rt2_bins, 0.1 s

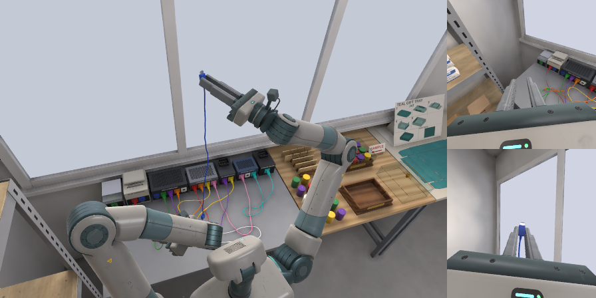R 476 -100 897, 85 48 23, 52 -85 -13, 17. L 366 154 403, 64 51 -57, 62 -79 0, 30. Base. Camera -183 212 1348, 61 -35 -71, -47 -88 3

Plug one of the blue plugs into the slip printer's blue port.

0 128 128 128 128 128 128 255 128 128 128 128 128 128 196 128 128 128
